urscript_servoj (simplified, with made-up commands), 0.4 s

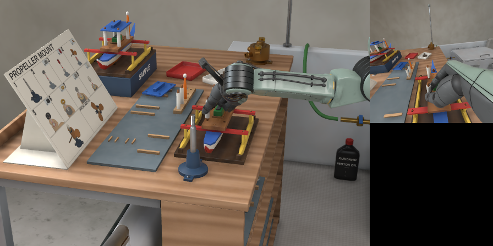R joints -30 4 94 -54 -94 136, 576 52 118, 64 -12 -76, -16 -99 3, 0, tips 20 44 148, 21 70 150, 8 54 76, -13 51 67. Torso joints 775. Base. Camera -32 1499 804, 39 -82 -42, -91 -42 -1
servoj([-0.5206, 0.0716, 1.6417, -0.9393, -1.6449, 2.3820])
rq_move(255)
set_thumb([0.020, 0.044, 0.148])
set_index([0.021, 0.070, 0.150])
set_middle([0.008, 0.054, 0.076])
set_ring([-0.013, 0.051, 0.067])
set_torso([0.775])
set_base([0.000, 0.000, 0.0000])

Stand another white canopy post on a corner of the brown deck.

rq_move(249)
set_thumb([0.020, 0.041, 0.149])
set_index([0.021, 0.072, 0.150])
set_ring([-0.013, 0.050, 0.068])
set_base([0.000, 0.000, 0.0001])
